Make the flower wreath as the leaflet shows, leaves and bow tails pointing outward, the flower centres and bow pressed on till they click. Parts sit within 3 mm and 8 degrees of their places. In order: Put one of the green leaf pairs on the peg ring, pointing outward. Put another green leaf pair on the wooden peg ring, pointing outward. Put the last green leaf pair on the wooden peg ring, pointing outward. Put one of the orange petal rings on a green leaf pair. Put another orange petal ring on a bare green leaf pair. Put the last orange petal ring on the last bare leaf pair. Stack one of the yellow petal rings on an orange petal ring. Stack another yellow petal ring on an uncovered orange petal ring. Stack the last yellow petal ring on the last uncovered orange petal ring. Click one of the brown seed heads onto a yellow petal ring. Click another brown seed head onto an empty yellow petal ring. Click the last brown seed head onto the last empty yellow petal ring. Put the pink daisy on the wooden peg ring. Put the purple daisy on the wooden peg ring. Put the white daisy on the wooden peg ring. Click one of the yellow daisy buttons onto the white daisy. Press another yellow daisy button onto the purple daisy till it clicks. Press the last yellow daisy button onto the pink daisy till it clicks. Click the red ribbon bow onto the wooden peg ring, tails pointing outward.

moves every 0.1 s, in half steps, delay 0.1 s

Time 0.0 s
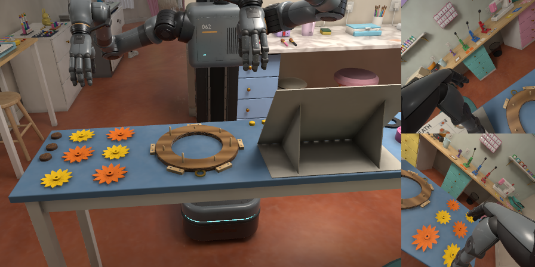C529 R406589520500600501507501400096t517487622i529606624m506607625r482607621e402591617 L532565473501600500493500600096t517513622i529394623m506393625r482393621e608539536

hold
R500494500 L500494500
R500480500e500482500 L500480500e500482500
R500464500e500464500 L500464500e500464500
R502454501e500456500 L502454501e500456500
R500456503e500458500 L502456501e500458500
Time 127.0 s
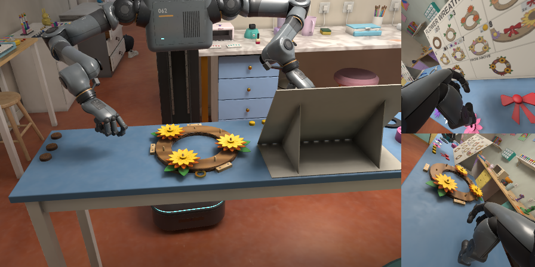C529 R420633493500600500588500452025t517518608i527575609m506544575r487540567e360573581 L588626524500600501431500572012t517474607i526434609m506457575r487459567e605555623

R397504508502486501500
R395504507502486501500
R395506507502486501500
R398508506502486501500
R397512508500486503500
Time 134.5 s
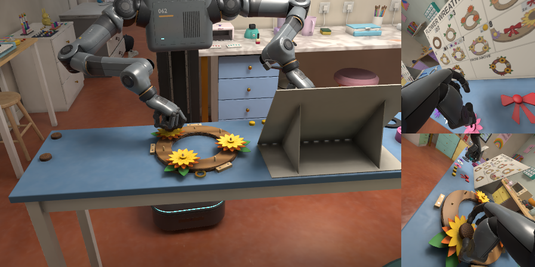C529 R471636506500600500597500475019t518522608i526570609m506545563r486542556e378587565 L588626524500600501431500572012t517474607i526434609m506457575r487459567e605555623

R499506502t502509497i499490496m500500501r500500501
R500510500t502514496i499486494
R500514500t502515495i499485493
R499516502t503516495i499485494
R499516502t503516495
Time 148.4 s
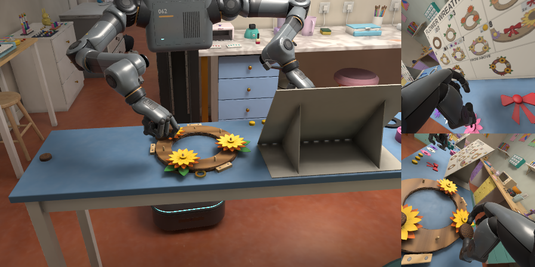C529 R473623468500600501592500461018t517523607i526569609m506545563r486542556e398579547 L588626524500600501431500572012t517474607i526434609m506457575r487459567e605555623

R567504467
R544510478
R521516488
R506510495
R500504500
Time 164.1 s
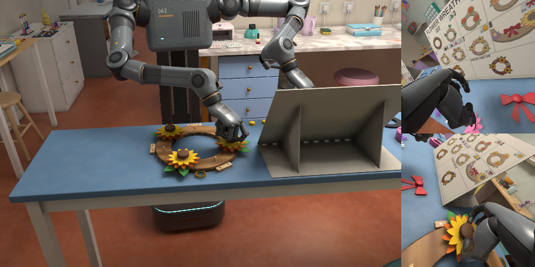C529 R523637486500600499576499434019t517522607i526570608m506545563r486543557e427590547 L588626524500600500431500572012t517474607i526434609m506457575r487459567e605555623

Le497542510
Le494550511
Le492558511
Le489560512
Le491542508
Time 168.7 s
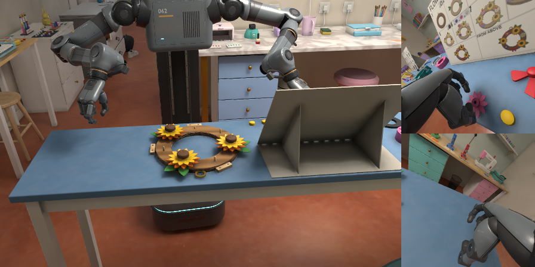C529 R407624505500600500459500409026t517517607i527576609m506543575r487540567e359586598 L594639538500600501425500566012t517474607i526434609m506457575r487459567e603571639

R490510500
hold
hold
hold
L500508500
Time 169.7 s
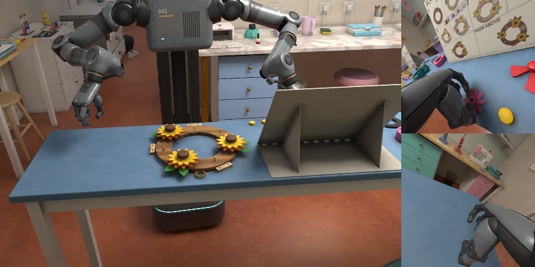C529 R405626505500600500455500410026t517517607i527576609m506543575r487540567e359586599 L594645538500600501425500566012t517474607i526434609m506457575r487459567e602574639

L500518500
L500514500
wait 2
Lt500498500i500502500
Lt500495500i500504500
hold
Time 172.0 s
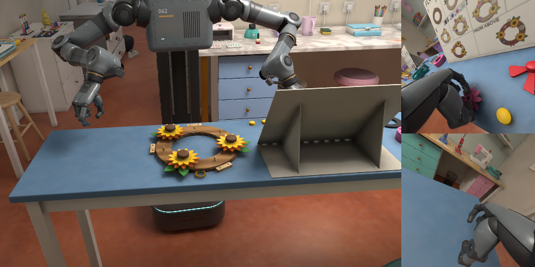C529 R405626505500600500455500410026t517517607i527576609m506543575r487540567e359586599 L593643537500600500425500566006t517470607i525439608m506456565r487458558e602574638

L434450451
L425464444
L417476443
L413482445500508500500
L411486449500516500500e473528425
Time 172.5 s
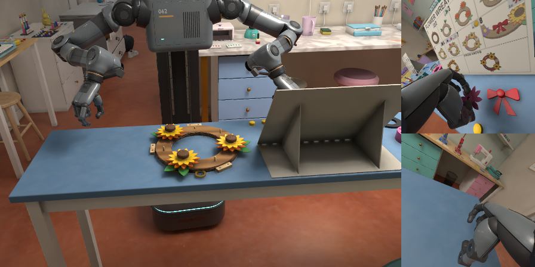C529 R405626505500600500455500410026t517517607i527576609m506543575r487540567e359586599 L573630522500600500425500567006t517470607i525439608m506455563r486458557e598585617

L410486450500522500500e473518430
L409486452499526502500e469518434
L409486452499526502500e466516435
L411488449500526500500e462512434
L414488441499528502500e459506432
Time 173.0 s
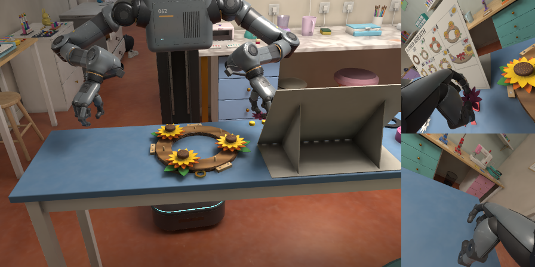C529 R405626505500600500455500410026t517517607i527576609m506543575r487540567e359586599 L548626508501600500442500581006t517470607i525439608m506455563r486458557e588589598

L419488437500526503500e457500433
L426488432499526502500
L428490426499528502500
L433496423499526502500
L435498419499526502500
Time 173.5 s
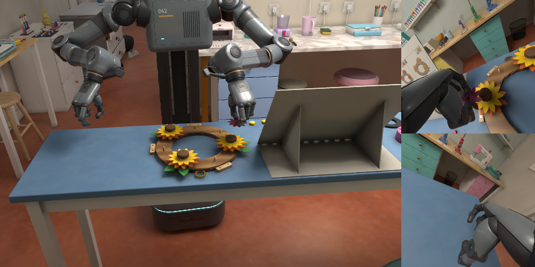C529 R405626505500600500455500410026t517517607i527576609m506543575r487540567e359586599 L527624489500600501465499594006t517470607i525439608m506455563r486458557e575588579

L438510419499526502500
L444522421497526500500
L459540437497524500500
L473552455499520502500
L488546476498514503500e483504492
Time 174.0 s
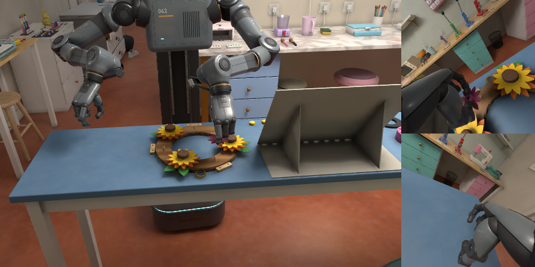C529 R405626505500600500455500410026t517517607i527576609m506543575r487540567e359586599 L513628470501600501486499599006t517470607i525439608m506455563r486458557e562585568

L499532492496508502500
L503518500
hold
hold
L502500501500500500500
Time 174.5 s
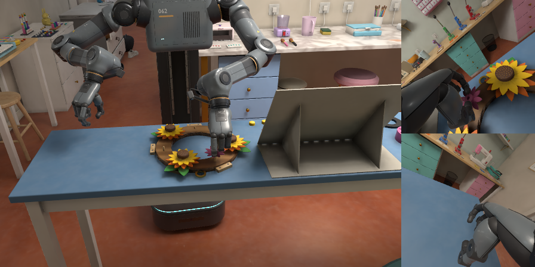C529 R405626505500600500455500410026t517517607i527576609m506543575r487540567e359586599 L511636467500600500493500600006t517470607i525439608m506455563r486458557e560586568

L503500500
L502504497500502500500
L501508496500504500500
L501510496500504500500
L500510497
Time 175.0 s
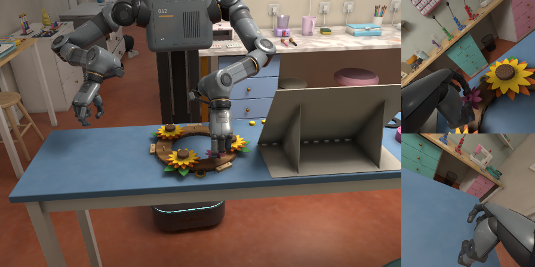C529 R405626505500600500455500410026t517517607i527576609m506543575r487540567e359586599 L511637466500600500495500600006t517470607i525439608m506455563r486458557e560587568

L500512500
L500512500
L500510500
L500508500
L501510498
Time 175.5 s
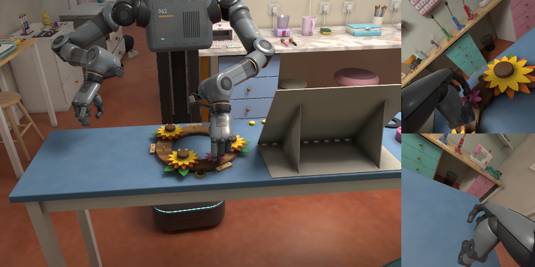C529 R405626505500600500455500410026t517517607i527576609m506543575r487540567e359586599 L511640466500600500496500600006t517470607i525439608m506455563r486458557e559588568

L501510498
L503508500
L503508500
L501508498
L501508498
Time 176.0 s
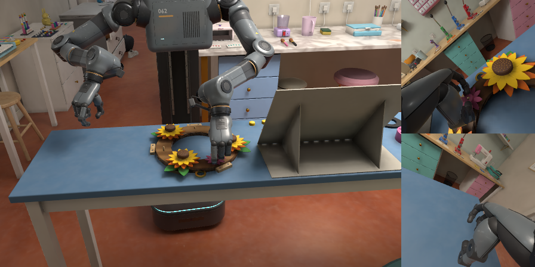C529 R405626505500600500455500410026t517517607i527576609m506543575r487540567e359586599 L511642466500600500496500600006t517470607i525439608m506455563r486458557e558588568

L501506498t501493498
L501504498t501497499i500503499
Lt500500499i500499500
Lt500501500
Lt500502500i500498500
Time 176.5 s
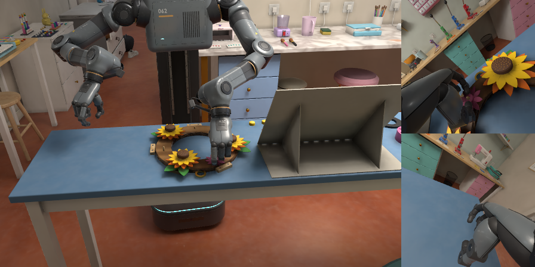C529 R405626505500600500455500410026t517517607i527576609m506543575r487540567e359586599 L511643466500600500496500600007t517471607i525439608m506455563r486458557e558589568

L500502500t500503500i500497500
Lt500504500i501496500
Lt500505501i501495501
Lt500504501
Lt500503501i501496501
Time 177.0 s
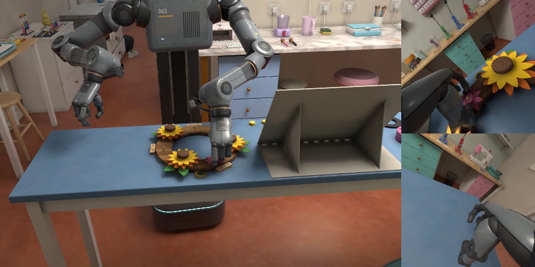C529 R405626505500600500455500410026t517517607i527576609m506543575r487540567e359586599 L511643466500600500495500600015t517476607i526434608m506455563r486458557e558589568

Lt500502500
L500500500
L500496500t500502501i500498501m500501503r500501502
L500494500t500499500i500501500m500501511r500502510
Lt501496499i500505498m500501509r500502507
Lt501492498i500507497m500499502r500500502
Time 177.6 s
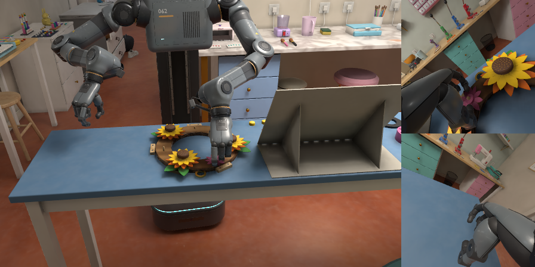C529 R405626505500600500455500410026t517517607i527576609m506543575r487540567e359586599 L511643466500600500495500600017t517478608i526431609m506457568r487459560e558588568

Lt500499501i500498501m500499503r500500503
Li500496502r500500503
L500492500
L500482500500502500500m500500501
L502464507500504500500
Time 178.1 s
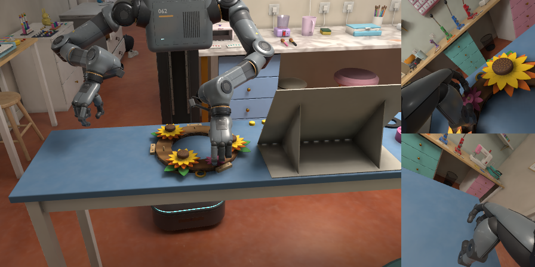C529 R405626505500600500455500410026t517517607i527576609m506543575r487540567e359586599 L511642466500600500496500600014t517475608i526432609m506456575r487460567e558588568

L504444515500508500500
L510438540500512500500e552482517
L523444567500516500500t500499500i500501500
L538462583502518501500t500498499i500502499
L548480586503516500500t500499500i500501500
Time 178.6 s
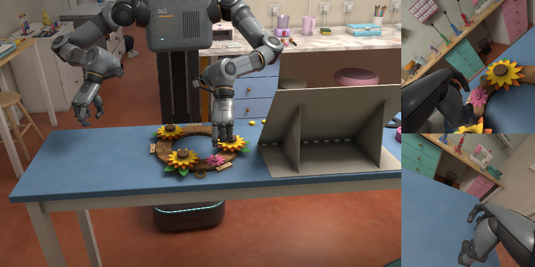C529 R405626505500600500455500410026t517517607i527576609m506543575r487540567e359586599 L514627477500600499507501600014t517475608i526432609m506456575r487460567e574585576

L558494583503516500500t500498499i500501499
L567502577503518500500t501496499i500504499m500500498r500500498
L577506567503518500500t501493498i500507498m500500497r500500497e571472578
L585508561500516500500t500501501i500499501m500501500r500500499e566460579
L590508550500516500500t499503501m500500502r500500502
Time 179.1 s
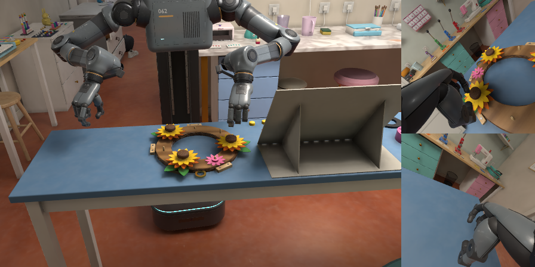C529 R405626505500600500456500410026t517517607i527576609m506543575r487540567e359586599 L530626496500600500521500598007t518470607i525437607m506456573r487460565e590582592

L595508543502516501500
L597508537503518500500
L598508533503518500500
L597508527502516501500
L598508526500516500500
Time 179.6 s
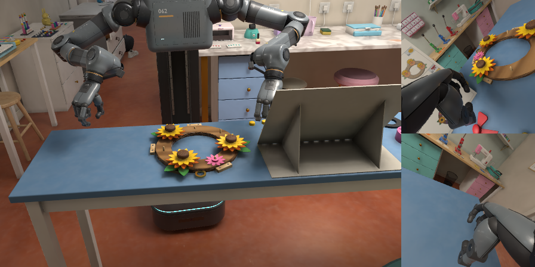C529 R405626505500600500455500410026t517517607i527576609m506543575r487540567e359586599 L556628508500600500536500593012t517473607i526434609m506456575r487460567e602568612

L601508525500516500500
L600506523500516500500
L599508521500516500500
L597508520501516498500
L597508520503514500500
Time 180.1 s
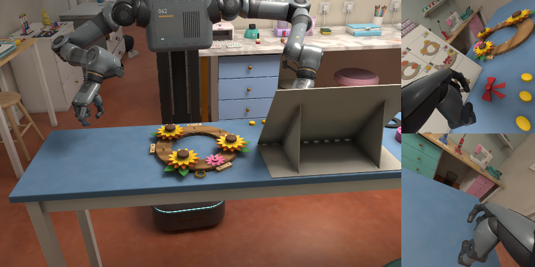C529 R405626505500600500455500410026t517517607i527576609m506543575r487540567e359586599 L584630515500600499550501587012t517473608i526434609m506456575r487460567e605558620

L600508523502512501500
L600508523500508500500
L599508524
L597508527e499508494
L594508531e499508492
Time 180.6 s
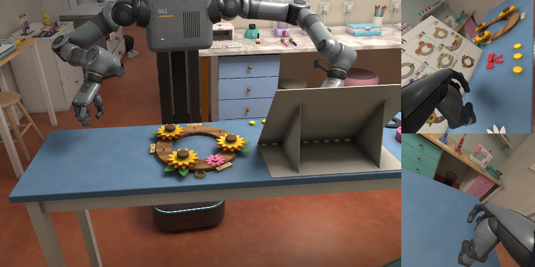C529 R405626505500600500455500410026t517517607i527576609m506543575r487540567e359586599 L611632521500600500557500582012t517473608i526434609m506456575r487460567e605560621

L594508538e499510492
L590510547
L576514552
L559518554
L537520540
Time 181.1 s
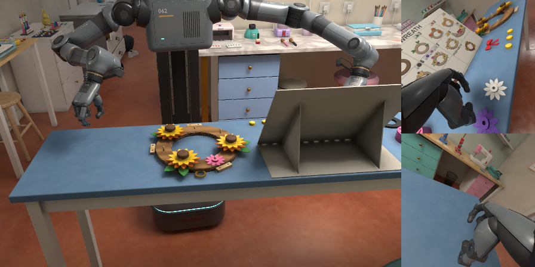C529 R405626505500600500455500410026t517517607i527576609m506543575r487540567e359586599 L636635533500600500557500582012t517473608i526434609m506456575r487460567e605563620

L516520522
L506514509
hold
L500502500
hold
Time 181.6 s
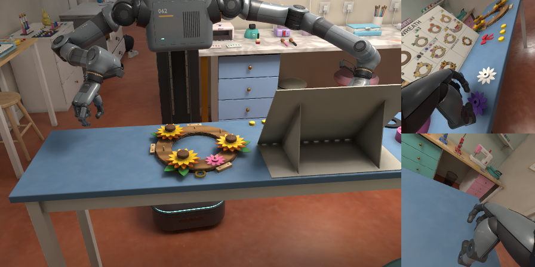C529 R405626505500600500455500410026t517517607i527576609m506543575r487540567e359586599 L641639539500600500557500582012t517473608i526434609m506456575r487460567e604564621

hold
L500504500
L500514500
L498522499
L500526497
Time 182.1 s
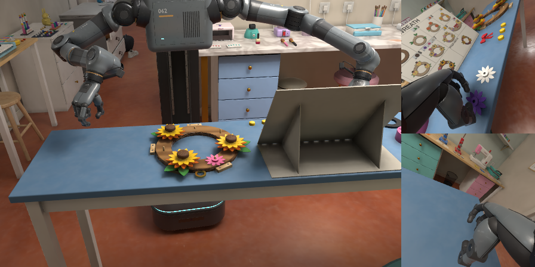C529 R405626505500600500455500410026t517517607i527576609m506543575r487540567e359586599 L641642539500600500557500582012t517473608i526434609m506456575r487460567e604565621

L501526498
L500522500
L499518502
L500514500
L500510500
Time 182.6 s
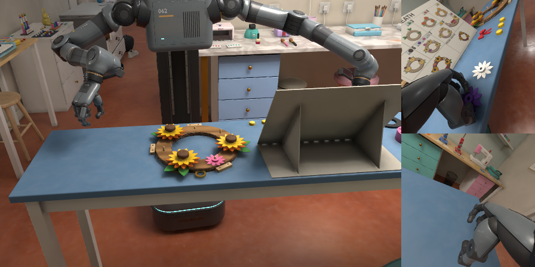C529 R405626505500600500455500410026t517517607i527576609m506543575r487540567e359586599 L641647538500600500557500582012t517473607i526434609m506456575r487460567e603569619

hold
hold
Lt500497501i500503501
Lt500496501i500504501
Li500504501
Lt500502500i499505500
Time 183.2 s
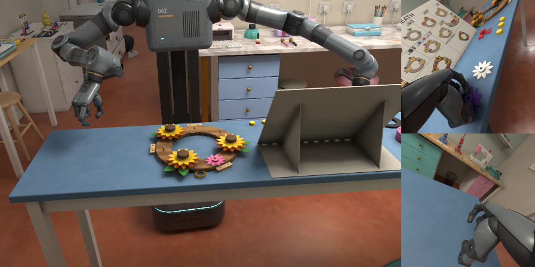C529 R405626505500600500455500410026t517517607i527576609m506543575r487540567e359586599 L641647538500600500557500582007t517471607i525438609m506456575r487460567e603570618

Lt500502500i500501500
Lt501499499i500502499m500500499r500500499
Lt501494498i500503498m500500497r500500497
Lt501493498i500505498
Lm500500497r500500497
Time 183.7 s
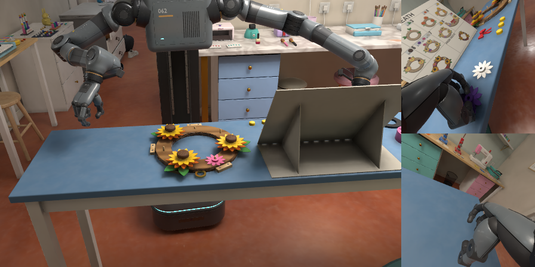C529 R405626505500600500455500410026t517517607i527576609m506543575r487540567e359586599 L641648538500600500557500582007t517470606i525439608m506456573r487460565e603570618

Lt501493499i500507498m500500497r500500497
Lm500500497r500500497
Lt501493498m500500497r500500497
hold
L499506502500502500500m500500497r500499497
L499496502500504500500
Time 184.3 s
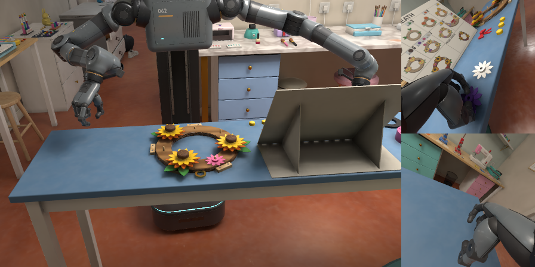C529 R405626505500600500455500410026t517517607i527576609m506543575r487540567e359586599 L641647538500600500557500582006t517470607i525439609m506456568r487459560e603570618

L493480500502508501500m500500497r500499498
L479456494500516500500t501492497i499508496m500500497r500499498
L460442490500522500500e506462515
L432446487500524500500e508460519
L413460483500528500500e505470516
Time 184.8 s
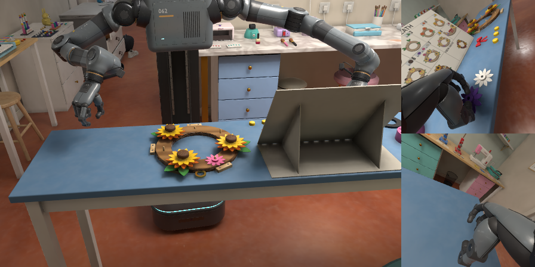C529 R405626505500600500455500410026t517517607i527576609m506543575r487540567e359586599 L636640537500600500566500575006t517470607i525440609m506456564r487458557e604565620

L404476481500530500500e504482505
L401486479502528501500e501492498
L400492477502528501500e500498490
L400496477500530500500
L401498479499528502500
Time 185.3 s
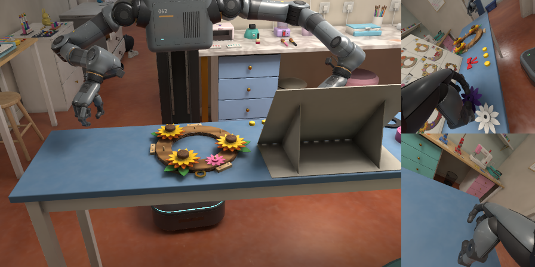C529 R405626505500600500455500410026t517517607i527576609m506543575r487540567e359586599 L607633531501600500585499552006t516470607i525440609m506456563r486458556e605560621

L401498479499528502500
L400498477500530500500
L400498477502528501500
L400498477500528503500
L401498479499528502500e487522458
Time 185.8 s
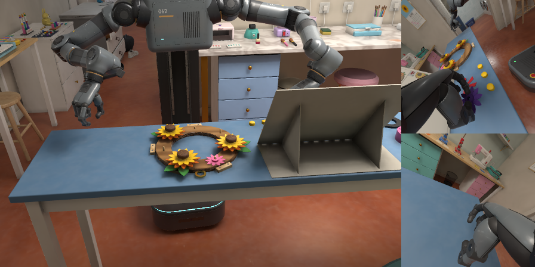C529 R405626505500600500455500410026t517517607i527576609m506543575r487540567e359586599 L583632525500600500596500530006t516470607i525440609m506456563r486458556e603565615

L400498480500528500500e483520452
L400498480500526500500e480522450
L400498477500520500500
L401498479500512500500
L401498479
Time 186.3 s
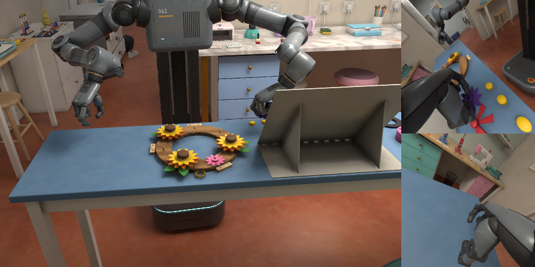C529 R405626505500600500455500410026t517517607i527576609m506543575r487540567e359586599 L552632518500600501600500504006t516470607i525440609m506456563r486458556e597573599

L401498479
L401500479
L403504480
L414508481
L429512485
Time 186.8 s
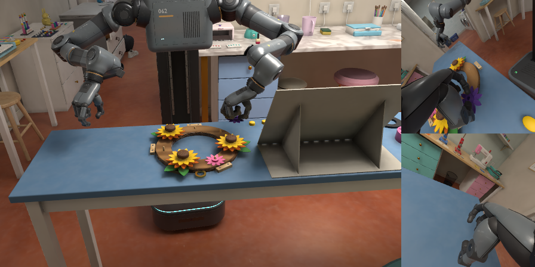C529 R405626505500600500455500410026t517517607i527576609m506543575r487540567e359586599 L525632512500600501600500503006t516470607i525440609m506456563r486458556e588579587

L456516492e482508481
L481516496
L494508498
hold
hold
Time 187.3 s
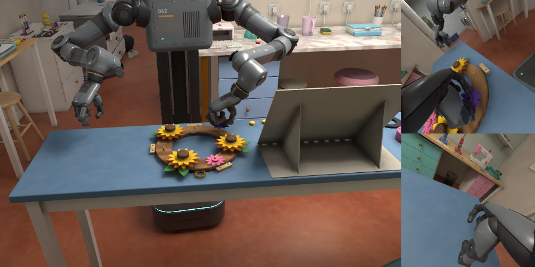C529 R405626505500600500455500410026t517517607i527576609m506543575r487540567e359586599 L517636511500600500600500503006t516470607i525440609m506456563r486458556e585581584

hold
L500504500
L498508499500498500500
L497510498500496500500
L498510499500496500500
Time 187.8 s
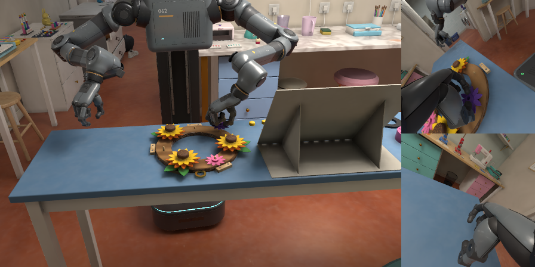C529 R405626505500600500455500410026t517517607i527576609m506543575r487540567e359586599 L516637510500600500600500505006t516470607i525440609m506456563r486458556e585581584

L498512499
L500512500
L500510500
L500508500
L500508500
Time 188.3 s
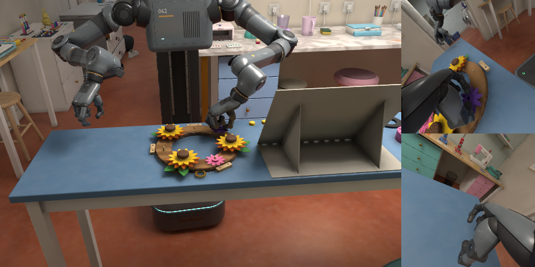C529 R405626505500600500455500410026t517517607i527576609m506543575r487540567e359586599 L516640510500600500600500505006t516470607i525440609m506456563r486458556e584583584

L500510500
L500508500
L500508500
L500508500t502492498i499509495m500499500r500499500
L500508500
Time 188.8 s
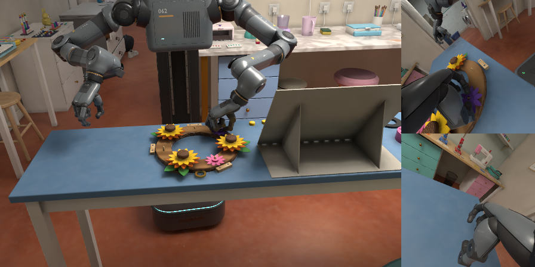C529 R405626505500600500455500410026t517517607i527576609m506543575r487540567e359586599 L516642510500600500600500506006t517470607i525440609m506456563r486457556e584584585

L500506500
L500504500t501496499i500504498
Lt500500499i500499500m500501500r500501500
Lt500501500
Lt500502500i500498500
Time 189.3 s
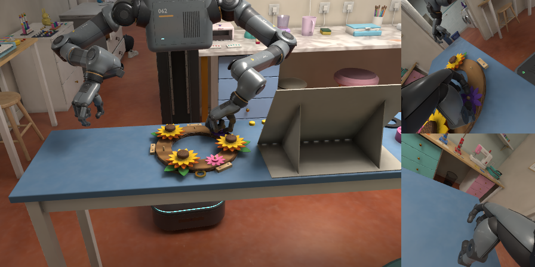C529 R405626505500600500455500410026t517517607i527576609m506543575r487540567e359586599 L516643510500600500600500505007t517471607i525439609m506456563r486458556e583584585

Lt500503500i500498500
Lt500503500i500497500
Lt500505500i501493500m500500504r500501504
Li501492500m500501507r500501505
Lt501504501i501493500m500500508r500501505
Lm500500506r500501506
